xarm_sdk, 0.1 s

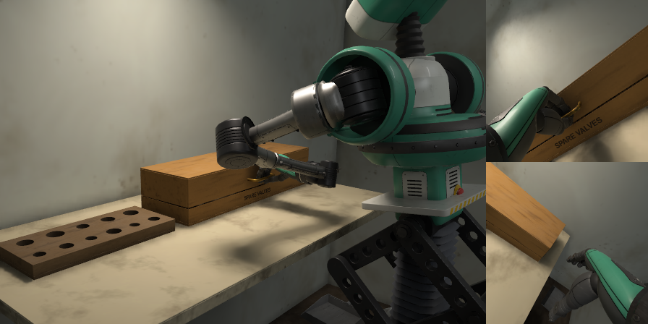R 436 -358 979, 1 0 -100, 99 10 1, 96, tips 15 -12 123, 21 103 125, 4 106 125, -13 107 121, -28 102 104. L 476 -7 855, 74 7 -67, -67 -6 -74, 0, tips 15 -44 123, 21 -52 125, 4 -49 123, -12 -47 121, -28 -55 110. Base. Camera -437 1055 1209, 67 -71 -21, -72 -69 2
right.set_servo_cartesian([436.0, -358.1, 979.3, 179.7, 0.3, 95.8])
right.set_gripper_position(850)
right.move_thumb(14.8, -12.2, 123.0)
right.move_index(21.3, 102.9, 125.2)
right.move_middle(3.8, 106.4, 125.4)
right.move_ring(-12.5, 106.6, 121.4)
right.move_little(-27.6, 101.6, 103.7)
left.set_servo_cartesian([475.5, -7.0, 854.8, -132.4, 0.1, -84.7])
left.set_gripper_position(0)
left.move_thumb(14.5, -44.2, 123.5)
left.move_index(20.6, -52.3, 124.6)
left.move_middle(3.7, -49.2, 123.4)
left.move_ring(-12.0, -46.9, 120.9)
left.move_little(-28.4, -54.7, 110.3)
base.move(0.0, 0.0, 0.0)

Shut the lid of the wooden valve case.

right.set_servo_cartesian([435.3, -358.0, 979.4, 179.7, 0.3, 95.8])
right.move_thumb(14.7, -12.0, 123.5)
right.move_index(21.4, 106.0, 124.0)
right.move_middle(3.8, 106.6, 125.4)
right.move_ring(-12.5, 106.8, 121.3)
right.move_little(-28.1, 104.2, 102.1)
left.set_servo_cartesian([473.6, -7.7, 855.6, -132.5, -0.2, -84.5])
left.move_thumb(17.2, -62.8, 115.2)
left.move_index(20.3, -44.7, 121.3)
left.move_middle(4.0, -46.8, 122.1)
left.move_ring(-11.6, -46.7, 120.8)
left.move_little(-27.1, -50.7, 109.0)
base.move(-0.1, 0.1, 0.0)
